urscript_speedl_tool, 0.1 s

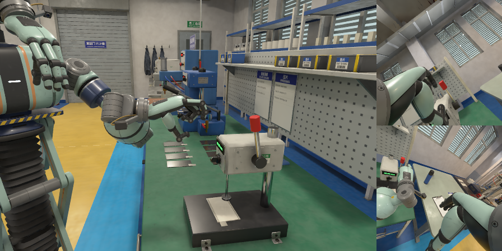R -302 51 516, 0 100 0, 81 0 -59, 96, tips 15 -12 123, 21 106 124, 4 106 125, -13 107 122. L 26 178 592, 73 68 9, -68 73 -9, 29, tips 16 -17 107, 16 -78 108, 6 -43 74, -10 -40 66. Camera 538, 0 27 96, 100 -1 0

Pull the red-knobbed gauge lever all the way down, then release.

halt
